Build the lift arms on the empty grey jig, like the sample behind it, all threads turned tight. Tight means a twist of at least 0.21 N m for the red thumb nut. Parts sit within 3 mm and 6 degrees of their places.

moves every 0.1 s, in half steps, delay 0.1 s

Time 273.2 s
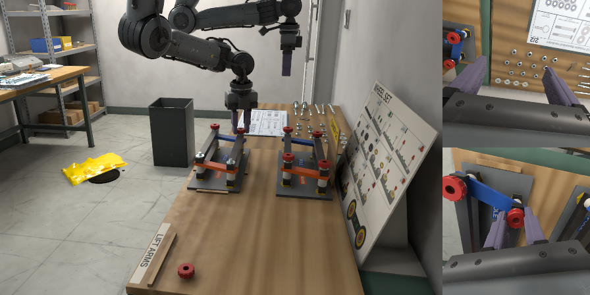C522 R514596513500600500599500515029e457515457 L556557559500600500518500598094e467513571

hold
hold
hold
R498500500500500500500
hold
hold
hold
R498500498500500500514
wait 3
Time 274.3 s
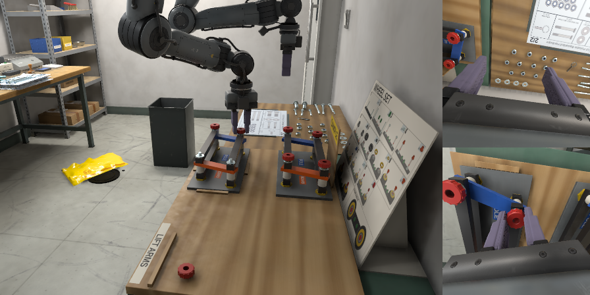C522 R514596513500600500599500514030e456515457 L556557559500600500518500598094e467513571

hold
hold
R502492500500498500500
R498472489500494500500
R494460468500488500500
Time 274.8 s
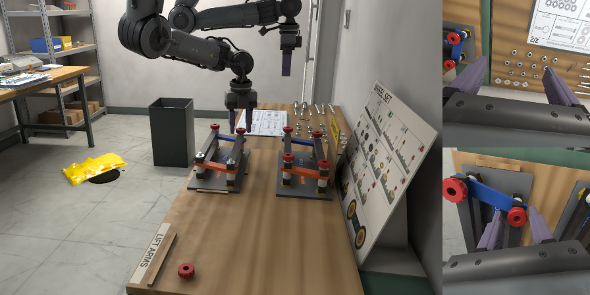C522 R514594512500600500599500516042e457516454 L556558559500600500518500598094e467513571

R486468436500476500503
R480482413500466500500
R476492402500464500500
R476498402500464500500
R478500402500462500500
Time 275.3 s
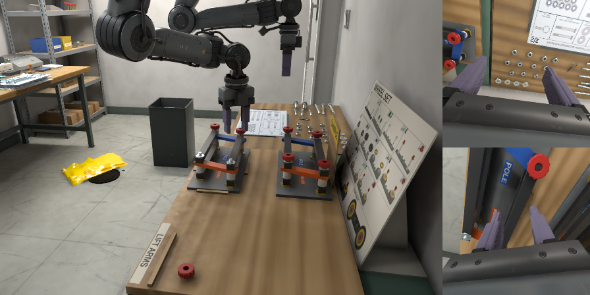C522 R509589492500600500592500540045e451514437 L556558558500600500518500598094e467513571

R478500402500462500500
R478500404500464500500
R478502404500464500500
R478502402498464500500
R478504400498464500500
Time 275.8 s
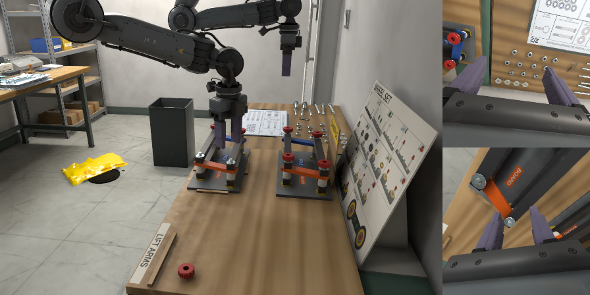C522 R503589465500600500572500570045e428504431 L556558559500600500518500598094e467513571

R480506401500462498500e447466543
R478508402500462500500e462476550
R476510400498464500500
R476512400498464500500
R476514400500464500500
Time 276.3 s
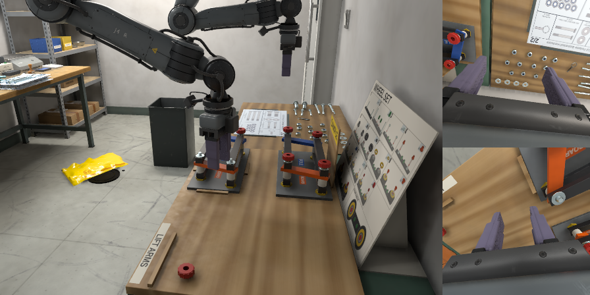C522 R497591438500600500543500590045e416497443 L556558559500600500518500598094e467513571

R478518400500464500500
R478522402500462500500
R476522400500462502500
R476524400500464502500
R478526402500464500500
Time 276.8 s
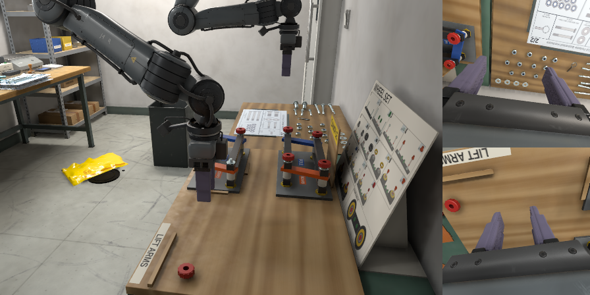C522 R490596411500600500509500600045e420500441 L556558559500600500518500598094e467513571

R478528402500464500500
R478526402498464500500
R479526406498464500500
R480524415500468500500
R486516434500476500500
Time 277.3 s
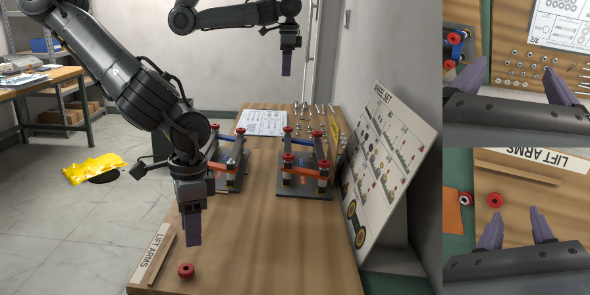C522 R484604385500600500475500597045e424498420 L556558559500600500518500598094e467513571

R489510459500484500500
R495506485
hold
hold
hold
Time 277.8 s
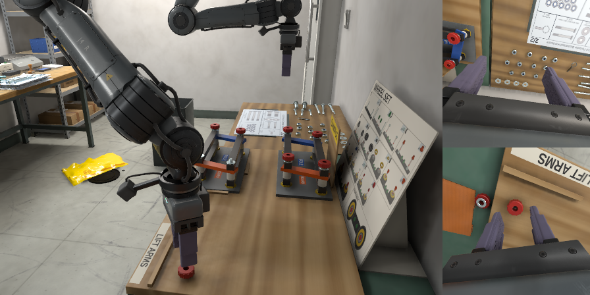C522 R482606377500600500465500594045e427497412 L556558559500600500518500598094e467513571

R500500500
hold
R500512498
R501524496
R501532496
R500534498
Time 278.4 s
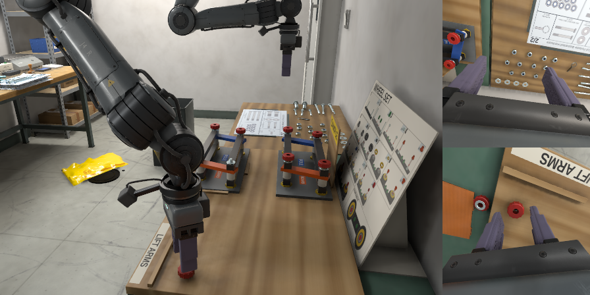C522 R483609376500600500465500594045e428497412 L556558559500600500518500598094e467513571

R500532500
R500526500
R500514500
hold
hold
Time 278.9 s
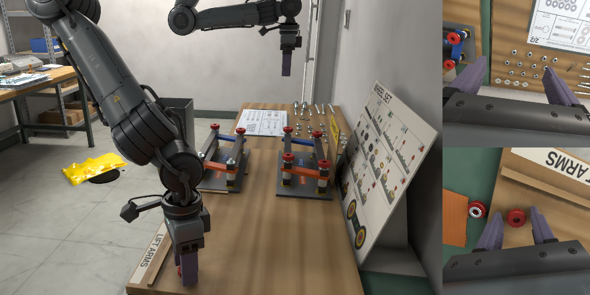C522 R483616376500600500465500594045e432500411 L556558559500600500518500598094e467513571

R500500500500500500475
R500502500
hold
hold
hold
hold
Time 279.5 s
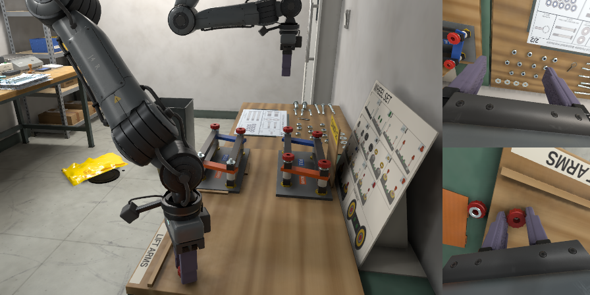C522 R483616376500600500465500594029e432500411 L556558559500600500518500598094e467513571

hold
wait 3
R499474504500498500500
R500448510500496500500
R499436528500486500500
R499438549500474500500
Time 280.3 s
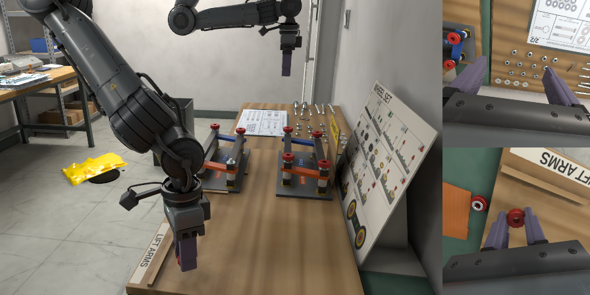C522 R483607379500600500461500592029e426496412 L556558558500600500518500598094e467513571

R498454563500466500500
R499474571500462500500
R500486573500462500500
R501490571500462500500
R501490571502462500500
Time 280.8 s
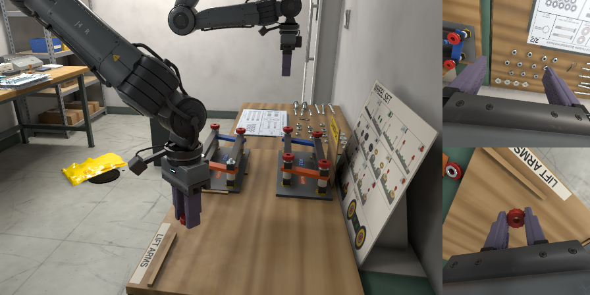C522 R482599396500600499435501576029e418490413 L556558559500600500518500598094e467513571

R499488571502462500500
R499488571500462500500
R499490571500464500500
R501490571500464500500
R501490571500462500500e497494493
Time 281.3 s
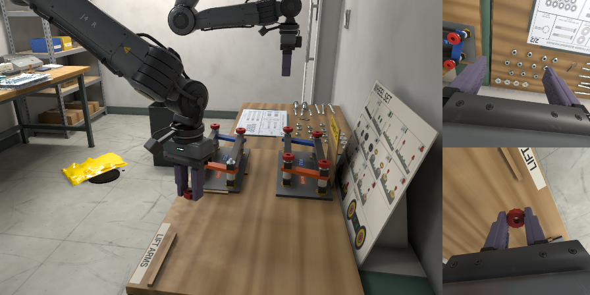C522 R482596416500600500412500548029e415486411 L556558559500600500518500598094e467513571

R499490571500462500500
R499490571502464500500
R501490569500464500500
R503490570500462500500
R501488571500462500500
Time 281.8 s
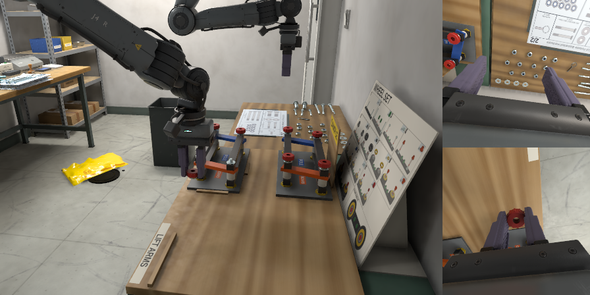C522 R482594435500600500401500514029e416485407 L556558559500600500518500598094e467513571

R499490571502462498500
R499490571502462500500
R499490571500464500500
R500488573500464500500
R501490571500462500500
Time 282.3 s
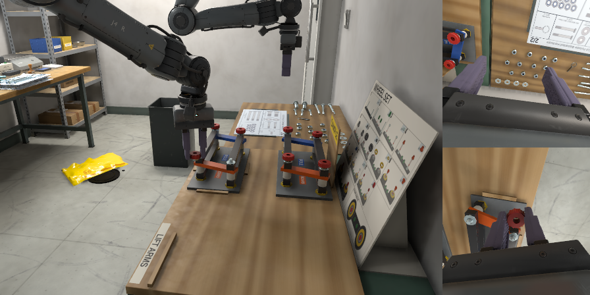C522 R482591455500600500402500478029e424488402 L556558559500600500518500598094e467513571

R499492571500462500500
R497498569502464500500
R497508557502472500500
R499516538500480500500e529526518
R498512520
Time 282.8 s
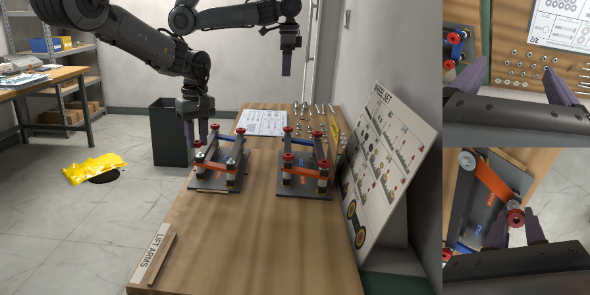C522 R482591472500600500414500449029e439497401 L556558559500600500518500598094e467513571

hold
R500500500
hold
hold
R503502494
R507504487
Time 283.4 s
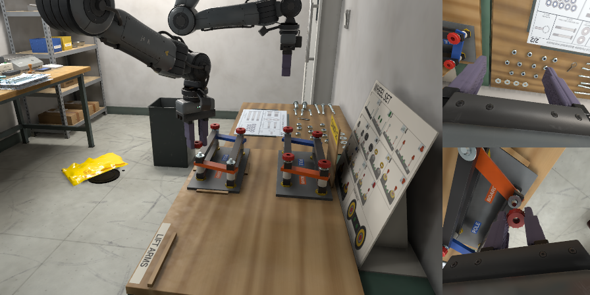C522 R482592473500600500415500447029e441499402 L556558559500600500518500598094e467513571

R509502485
R507502487
R506502491
R503504494
R502506498
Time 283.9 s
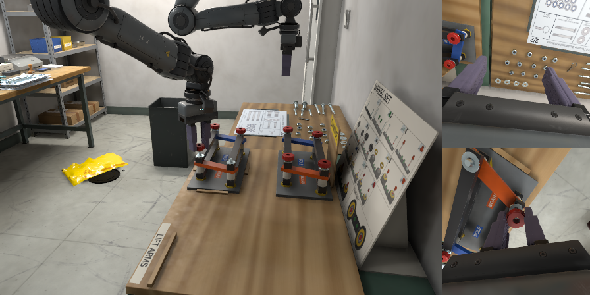C522 R484593470500600500415500447029e439498402 L556558559500600500518500598094e467513571

R502510500
R500510500
R500508500500504500500
R500504500500532500500
R500502500500564500500
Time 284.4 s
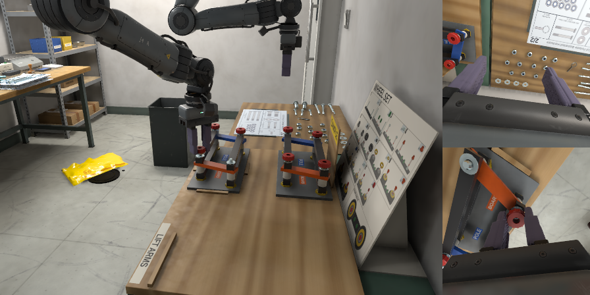C522 R484595470500600500415500448029e438499403 L556558559500600500518500598094e467513571

R500502500500590500500
R500502500500604500500e441498564
R500502500500610500500
R500502500500610500500
R500502500500610500500
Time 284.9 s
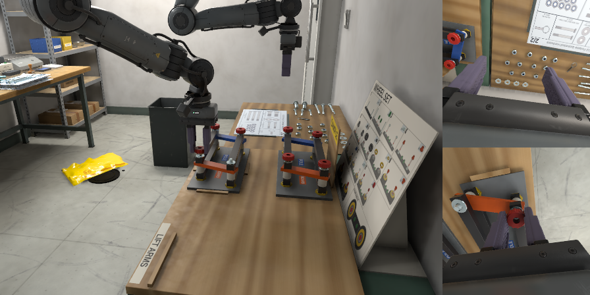C522 R484595470500600500407500537029e422498421 L556558559500600500518500598094e467513571

R500502500500610500500
R500502500500610500500e459486610
R500502500500610500500
R500502500500610500500
R500502500500610500500
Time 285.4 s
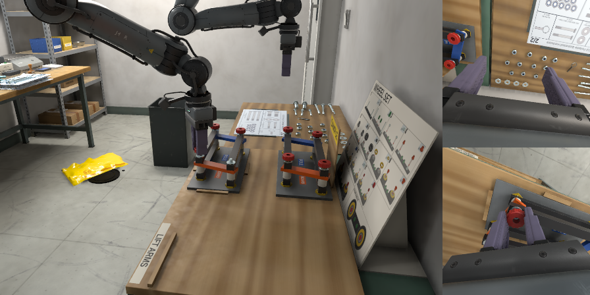C522 R484595470500600500474500597029e413495443 L556558559500600500518500598094e467513571

R500502500500610500500
R500502500500610500500
R500502500500610500500e510486565
R500502500500610500500e505496517
R500502500500608500500e505500507
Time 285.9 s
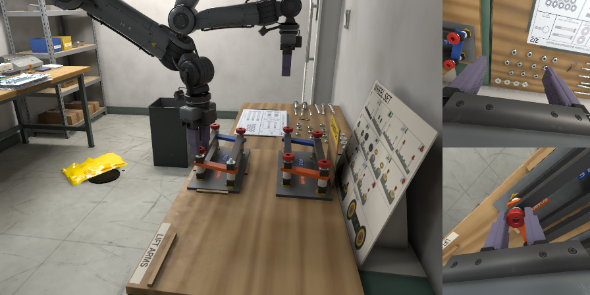C522 R484595470500600500570500571029e413488471 L556558559500600500518500598094e467513571

R500502500500608500500e504502503
R500502500500608500500e501504492
R500502500500604500510e500504492
R500502500500576500500e503500505
R500502500500540500500e501504492
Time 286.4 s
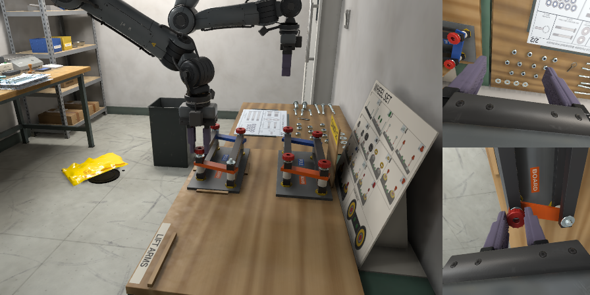C522 R484595470500600500598500478029e413488471 L556558559500600500518500598094e467513571

R500502500500488500500e494514448
R502500498500440500500
R500500498500410500500
R500500500500398500500e507524387
R500500500500394500500
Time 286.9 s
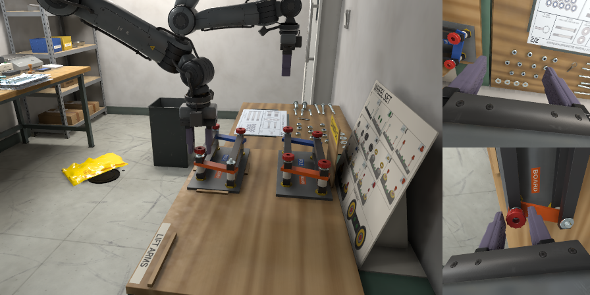C522 R484595470500600500600500501039e412492456 L556558559500600500518500598094e467513571

R500500498500392500500
R500500502502394500500
R500500502502394500500
R500500500500394500500
R502500500500394500500
